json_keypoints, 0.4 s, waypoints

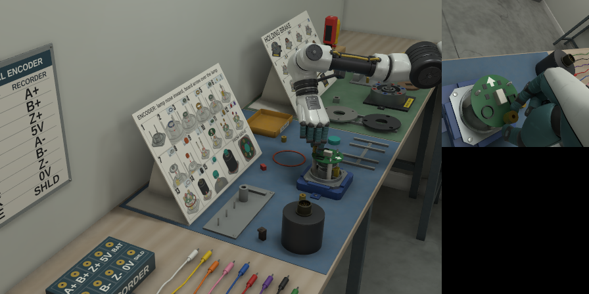R 529 -383 110, 0 1 -100, 17 98 0, 10, tips 14 29 124, 15 65 125, 6 44 74, -10 40 66, -21 39 59. Base. Camera 1256 756 797, -33 -82 -46, -93 37 0
{"arm": {"points": [529.0, -383.2, 230.1, 526.0, -397.3, 110.0, 531.2, -367.7, 110.2], "thumb": [14.5, 29.2, 124.4], "index": [15.5, 64.7, 125.2], "middle": [6.2, 43.7, 74.0], "ring": [-10.3, 40.3, 65.8], "little": [-21.3, 39.2, 59.4]}, "base": [0.0, 0.0, 0.000]}

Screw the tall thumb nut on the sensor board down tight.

{"arm": {"points": [529.9, -382.6, 230.1, 527.7, -392.2, 110.1, 531.9, -372.7, 110.1], "thumb": [15.0, 36.0, 124.4], "index": [15.5, 57.7, 125.4], "middle": [6.2, 43.8, 74.2], "ring": [-10.3, 40.2, 65.8], "little": [-21.7, 39.5, 59.3]}, "base": [0.1, -0.1, 0.000]}
